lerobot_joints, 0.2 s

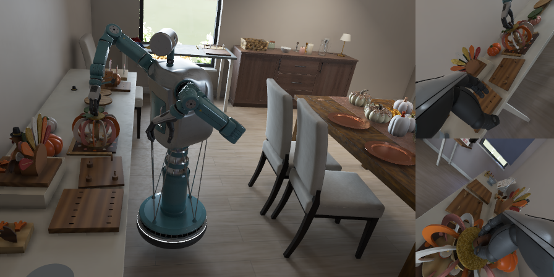R joints 144 35 -144 121 109 -17 5, 453 -111 196, 0 0 -100, 51 86 0, 19, tips 15 29 125, 24 64 126, 6 63 126. L joints 143 113 -99 119 107 -92 -22, 319 457 282, 0 0 -100, -82 57 0, 52, tips 15 -13 124, 24 -80 126, 7 -80 126. Torso joints 263. Base. Camera 829 1598 907, -49 -76 -43, -86 50 11
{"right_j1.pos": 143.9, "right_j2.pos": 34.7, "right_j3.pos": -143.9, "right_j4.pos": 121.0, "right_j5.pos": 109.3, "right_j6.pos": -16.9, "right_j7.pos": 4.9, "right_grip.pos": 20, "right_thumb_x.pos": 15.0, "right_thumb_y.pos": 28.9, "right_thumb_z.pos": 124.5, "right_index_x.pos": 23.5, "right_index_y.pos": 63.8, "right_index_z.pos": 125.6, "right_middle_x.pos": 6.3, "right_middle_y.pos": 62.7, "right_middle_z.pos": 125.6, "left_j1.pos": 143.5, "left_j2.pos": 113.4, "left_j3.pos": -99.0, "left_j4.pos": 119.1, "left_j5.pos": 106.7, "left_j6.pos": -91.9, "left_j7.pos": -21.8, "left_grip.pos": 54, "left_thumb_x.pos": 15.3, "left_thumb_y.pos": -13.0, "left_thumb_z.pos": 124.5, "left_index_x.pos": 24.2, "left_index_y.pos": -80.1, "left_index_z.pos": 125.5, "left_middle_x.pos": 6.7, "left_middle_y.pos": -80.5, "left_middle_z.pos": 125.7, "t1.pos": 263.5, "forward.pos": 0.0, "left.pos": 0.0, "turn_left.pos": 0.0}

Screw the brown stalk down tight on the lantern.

{"right_j1.pos": 147.5, "right_j2.pos": 31.8, "right_j3.pos": -147.0, "right_j4.pos": 124.7, "right_j5.pos": 86.1, "right_j6.pos": -15.5, "right_j7.pos": 38.5, "right_grip.pos": 4, "right_thumb_x.pos": 16.9, "right_thumb_y.pos": 40.8, "right_thumb_z.pos": 121.5, "right_index_x.pos": 22.7, "right_index_y.pos": 58.8, "right_index_z.pos": 124.3, "right_middle_x.pos": 6.1, "right_middle_y.pos": 57.0, "right_middle_z.pos": 123.6, "left_j1.pos": 143.6, "left_j2.pos": 113.4, "left_j3.pos": -98.7, "left_j4.pos": 119.2, "left_j5.pos": 106.9, "left_j6.pos": -92.1, "left_j7.pos": -21.6, "left_grip.pos": 55, "left_thumb_x.pos": 15.4, "left_thumb_y.pos": -13.0, "left_thumb_z.pos": 124.5, "left_index_x.pos": 24.1, "left_index_y.pos": -80.2, "left_index_z.pos": 125.5, "left_middle_x.pos": 6.7, "left_middle_y.pos": -80.5, "left_middle_z.pos": 125.7, "t1.pos": 262.5, "forward.pos": 0.1, "left.pos": 0.2, "turn_left.pos": 0.0}
